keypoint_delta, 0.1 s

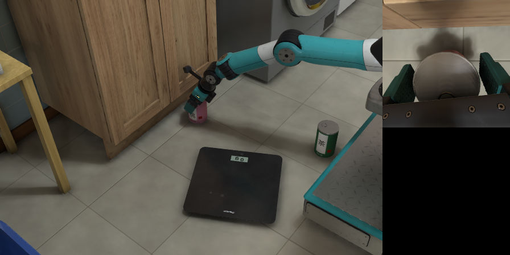R -54 1184 1444, -41 88 25, 52 0 85, 94. Camera 1269, -4 67 74, 100 6 0

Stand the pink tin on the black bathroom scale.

R500500500520499534479499466
